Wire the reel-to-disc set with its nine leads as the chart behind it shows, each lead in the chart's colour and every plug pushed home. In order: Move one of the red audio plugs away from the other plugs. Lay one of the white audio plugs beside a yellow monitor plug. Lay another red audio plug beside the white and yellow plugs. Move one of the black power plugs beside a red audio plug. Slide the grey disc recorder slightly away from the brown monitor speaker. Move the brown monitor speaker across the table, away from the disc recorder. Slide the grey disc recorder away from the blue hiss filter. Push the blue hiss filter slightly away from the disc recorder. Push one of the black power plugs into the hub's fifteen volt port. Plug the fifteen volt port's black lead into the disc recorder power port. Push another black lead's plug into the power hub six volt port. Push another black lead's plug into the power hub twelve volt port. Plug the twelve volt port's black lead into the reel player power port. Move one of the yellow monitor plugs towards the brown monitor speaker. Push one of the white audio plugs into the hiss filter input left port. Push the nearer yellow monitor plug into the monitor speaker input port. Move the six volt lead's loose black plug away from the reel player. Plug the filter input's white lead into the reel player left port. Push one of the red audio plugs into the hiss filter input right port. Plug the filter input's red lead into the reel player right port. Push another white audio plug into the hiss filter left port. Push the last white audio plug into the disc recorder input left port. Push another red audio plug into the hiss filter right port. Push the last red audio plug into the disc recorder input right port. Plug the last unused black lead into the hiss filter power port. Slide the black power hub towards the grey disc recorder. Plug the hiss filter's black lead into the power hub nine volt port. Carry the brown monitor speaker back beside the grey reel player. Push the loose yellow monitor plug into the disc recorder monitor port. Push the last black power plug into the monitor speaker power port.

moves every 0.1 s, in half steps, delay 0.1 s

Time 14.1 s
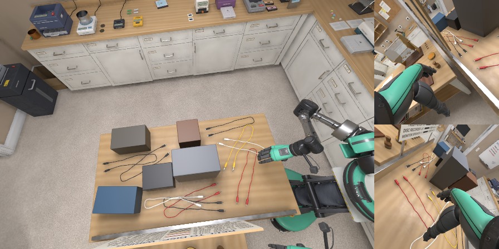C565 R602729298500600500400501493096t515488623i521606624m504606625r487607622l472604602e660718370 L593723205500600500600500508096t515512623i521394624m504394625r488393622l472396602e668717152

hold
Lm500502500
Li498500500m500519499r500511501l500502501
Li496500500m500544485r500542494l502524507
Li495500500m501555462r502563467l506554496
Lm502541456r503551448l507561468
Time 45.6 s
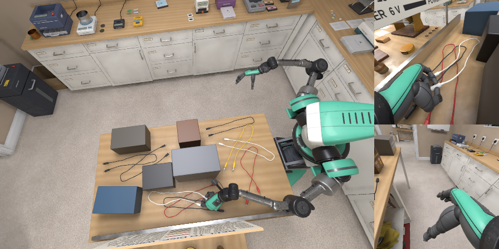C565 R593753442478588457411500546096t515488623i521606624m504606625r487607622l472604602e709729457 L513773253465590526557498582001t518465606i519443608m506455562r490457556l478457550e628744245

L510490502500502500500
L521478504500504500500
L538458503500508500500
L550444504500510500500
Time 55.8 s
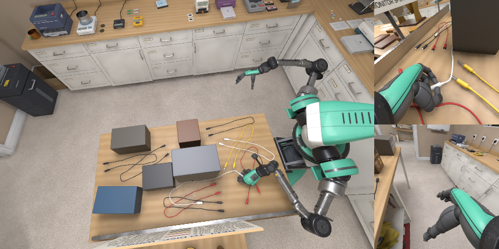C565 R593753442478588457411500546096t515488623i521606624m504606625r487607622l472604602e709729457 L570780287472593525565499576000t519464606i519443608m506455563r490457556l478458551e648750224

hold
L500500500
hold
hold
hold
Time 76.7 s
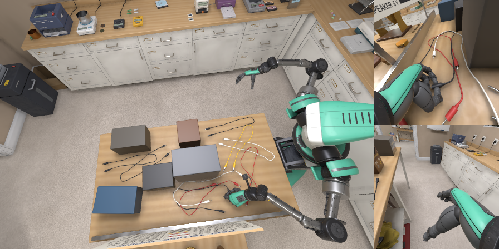C565 R593753442478588457411500546096t515488623i521606624m504606625r487607622l472604602e709729457 L550778261482594529583499556001t518465606i520443608m506455563r490457556l478458550e655738220

L500510500
L500504500
hold
hold
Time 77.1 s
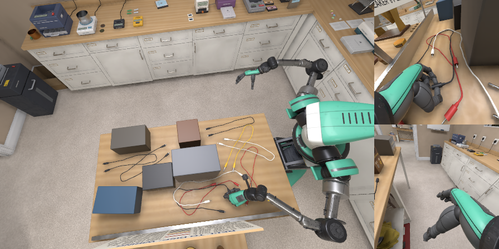C565 R593753442478588457411500546096t515488623i521606624m504606625r487607622l472604602e709729457 L550780261482594529583499555001t518465606i520443607m506455563r490457556l478458550e655739220

Lt500496498i500504498
Lt499500500i500501500
Lt500501500i500499500
Lt500502500i500498500
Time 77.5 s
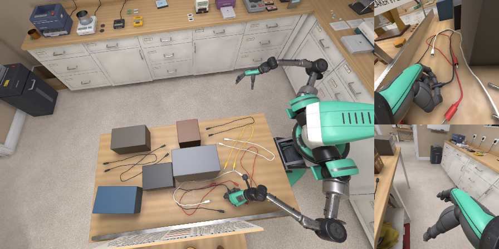C565 R593753442478588457411500546096t515488623i521606624m504606625r487607622l472604602e709729457 L550780261482594529583499555002t518466606i520442608m506455563r490457556l478458550e655739220

Lt500503500i500498500
Lt500503501i500497500
Lt500508500i499490500m500501504r500501504l500502503
Lt499509500i498489500m500500506l500501503
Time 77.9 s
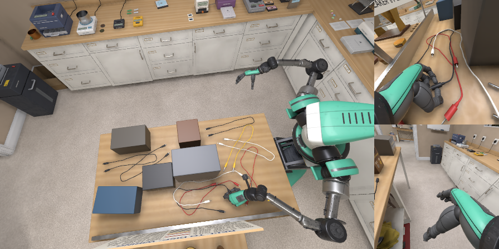C565 R593753442478588457411500546096t515488623i521606624m504606625r487607622l472604602e709729457 L550780261482594529583498555007t518469606i520440608m506455563r490457556l478458550e655739220

Lt499508500i497491500m500500506r500502507l500501504
Lt499502500i497495500m500500506r500501504
Lt500498500i499500500m500501506r500501506l501502506
Lt500494499i501506499m500501502r500500502l501501503
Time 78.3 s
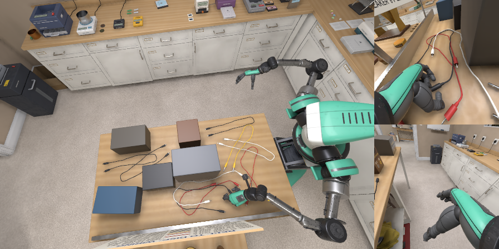C565 R593753442478588457411500546096t515488623i521606624m504606625r487607622l472604602e709729457 L550780261482594529583499555019t517477606i517430607m506456571r490459562l478459555e655739220

Lt501491498i502509498m500500497r500499498l501500499
Li501508498m500500497r500500497
L500496500t501495499i501505499m500500497r500500497
L500486500t500505502i499495503m500500504r500500502l500500503
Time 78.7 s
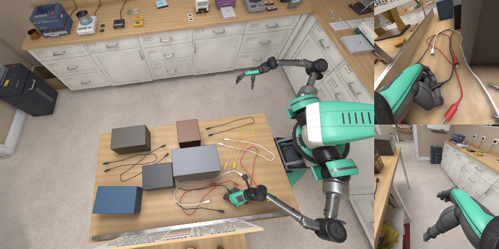C565 R593753442478588457411500546096t515488623i521606624m504606625r487607622l472604602e709729457 L550780261482594529583498555005t518468604i518439605m507456570r490459562l479460555e655739220

L507474497i499494503m500501504r500500502l500500503
L518462492500498500500m500500504
L537452484503496501500r500500502l500500501
L557446475503496503500r500500502
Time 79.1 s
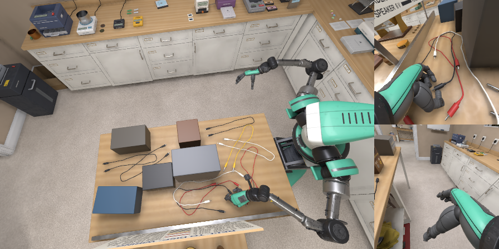C565 R593753442478588457411500546096t515488623i521606624m504606625r487607622l472604602e709729457 L554772259481594530583498556014t518474607i518433608m507457574r490459564l478460558e659738218

L575450467503496503500l500501501
L584456463503496503500
L588464461503494503500
L590470461503494503500
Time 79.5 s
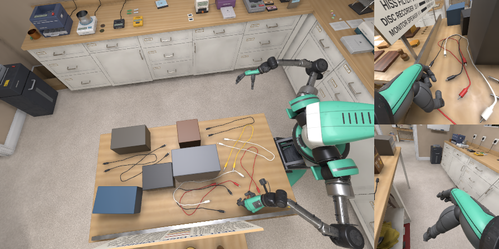C565 R593753442478588457411500546096t515488623i521606624m504606625r487607622l472604602e709729457 L568764253478592531581499559014t518474607i517433608m507457574r490459566l478461559e671738214

L592474460505494502500
L593476459505496502500
L593478459503496503500
L593478459503494503500e597530508
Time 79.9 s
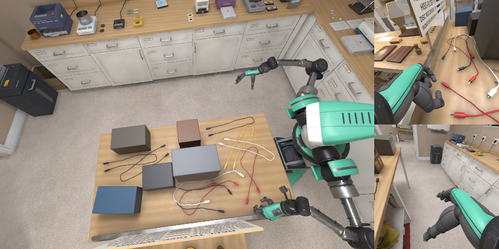C565 R593753442478588457411500546096t515488623i521606624m504606625r487607622l472604602e709729457 L587758245474591533578500562014t518474607i517433608m507457574r490459566l478461559e691742211

L593480459505494502500e594538516
L593484459505496502500e592544525
L592490460503496503500e591546532
L590494461503496503500e583544540
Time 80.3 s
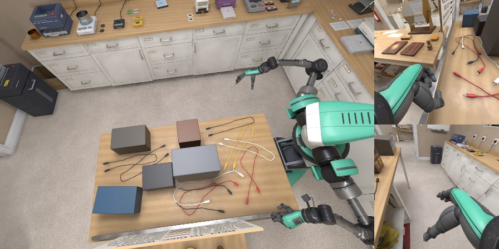C565 R593753442478588457411500546096t515488623i521606624m504606625r487607622l472604602e709729457 L609754236469589535575501566014t518474607i517433608m507457574r490459566l478461559e717752216

L577498466503496501500e567538538
L557498475503496501500e549530531
L533502486
L512500493
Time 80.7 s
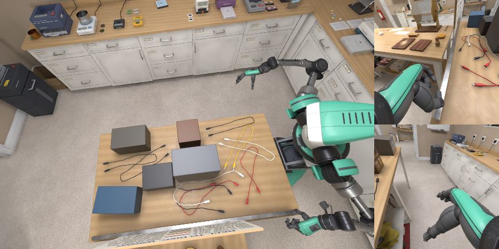C565 R593753442478588457411500546096t515488623i521606624m504606625r487607622l472604602e709729457 L621754231467587535573501568014t518474607i517433608m507457574r490459566l478461559e727758222

hold
hold
hold
B499499501
B498495504
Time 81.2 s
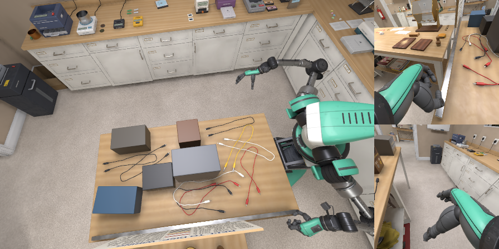C565 R593753442478588457411500546096t515488623i521606624m504606625r487607622l472604602e709729457 L622754230467588535573500568014t518474607i517433608m507457574r490459566l478461559e728759223

B496490508
B494484513
B492479517
B490473521
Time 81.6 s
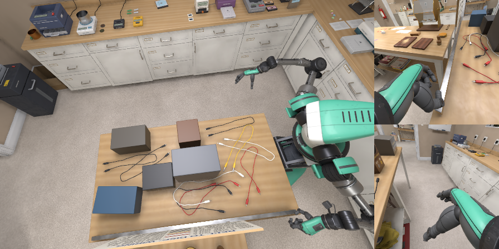C565 R591753443479588457410500544096t515488623i521606624m504606625r487607622l472604602e707729461 L625754232466588535572500569014t518474607i517433608m507457574r490459566l478461559e731759228

B488469525
B486464529
B485460533
B483456536
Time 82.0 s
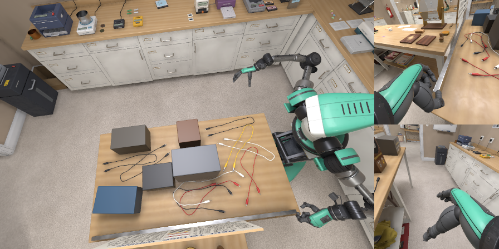C565 R588753448482588456407500538096t515488623i521606624m504606625r487607622l472604602e702729474 L636754240464588532567500574014t518474607i517433608m507457574r490459566l478461559e742759243

B482453538
B482450540
B481448542
B480446543
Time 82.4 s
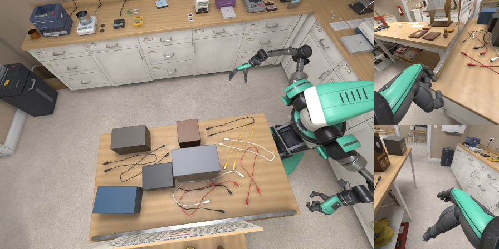C565 R581753454487588454404500527096t515488623i521606624m504606625r487607622l472604602e692729493 L652754253461588528558500581014t518474607i517433608m507457574r490459566l478461559e757759267

B480445544
B481445544
B480446544
B480447543
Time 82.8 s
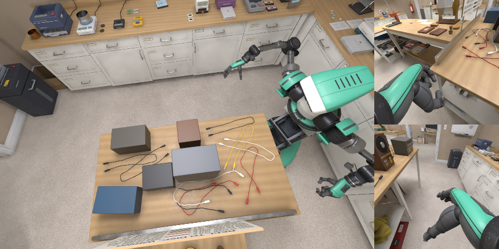C565 R572753462493588452401500513096t515488623i521606624m504606625r487607622l472604602e673729518 L671754272457588522546500589014t518474607i517433608m507457574r490459566l478461559e774759306

B481448542
B482450540
B482452538
B483455536
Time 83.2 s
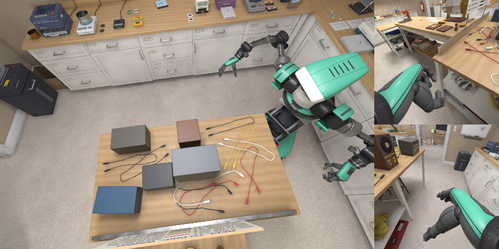C565 R564753467499588452400500503096t515488623i521606624m504606625r487607622l472604602e661729531 L682754289455588517536500593014t518474607i517433608m507457574r490459566l478461559e781759329

B485459533
B486464530
B488468526
B489473522
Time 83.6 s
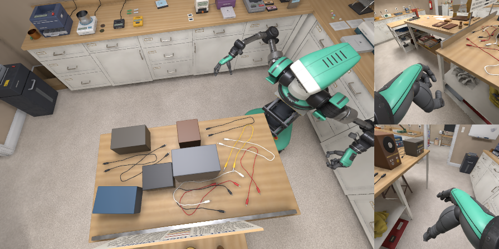C565 R556753470503588452400500493096t515488623i521606624m504606625r487607622l472604602e647729544 L692754305453588513527500596014t518474607i517433608m507457574r490459566l478461559e786759354

B491478518
B493483513
B496488509
hold
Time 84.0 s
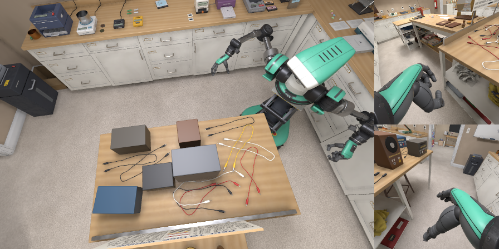C565 R552753472506588452401500488096t515488623i521606624m504606625r487607622l472604602e639729550 L696754314453588510522500598014t518474607i517433608m507457574r490459566l478461559e787759369

B500497503
B501493506
B501486513
B502479519
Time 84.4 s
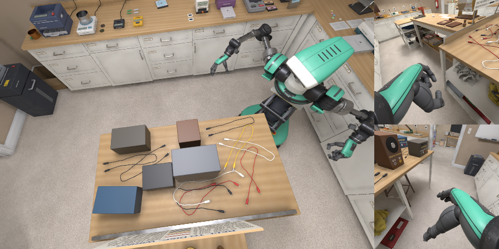C565 R551753471507588453401500486096t515488623i521606624m504606625r487607622l472604602e636729551 L697755315453587510520500598014t518474607i517433608m507457574r490459566l478461559e787759372

L496496506500500500500 B503472525
B504466531
B505461537
B506455542
